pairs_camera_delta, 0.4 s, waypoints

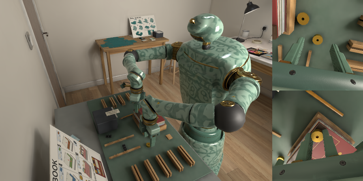R 5 105 953, 2 84 54, 27 -53 81, 22. L 62 236 813, 2 84 55, 40 50 -77, 55. Base. Camera 699, -2 -84 -54

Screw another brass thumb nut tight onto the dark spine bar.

R: position x=-2 y=-1 z=+1 rotation rx=+1.1 ry=+47.1 rz=+30.4 grip=-22 | L: position x=+0 y=+0 z=+0 | base forward=+0 left=+0 turn_left=+0.0
